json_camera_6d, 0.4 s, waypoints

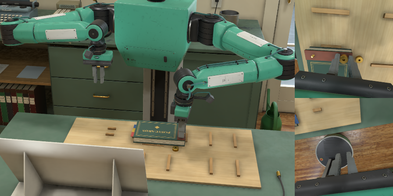R -195 -74 1813, -2 89 46, -99 -6 9, 15. L 127 125 1647, -1 89 46, -22 44 -87, 22. Base. Camera 915, 2 -89 -45
{"right": {"position": [-0.195, -0.074, 1.813], "rotation": [-0.108, 0.456, -0.884, -0.994, -0.065, 0.088], "gripper": 0.015}, "left": {"position": [0.127, 0.125, 1.647], "rotation": [0.975, 0.115, -0.192, -0.223, 0.443, -0.868], "gripper": 0.022}, "base": [0.000, 0.000, 0.000]}

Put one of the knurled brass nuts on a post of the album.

{"right": {"position": [-0.196, -0.074, 1.813], "rotation": [-0.108, 0.456, -0.884, -0.994, -0.063, 0.088], "gripper": 0.015}, "left": {"position": [0.125, 0.127, 1.648], "rotation": [0.378, 0.433, -0.818, -0.926, 0.160, -0.343], "gripper": 0.000}, "base": [0.000, 0.000, 0.000]}
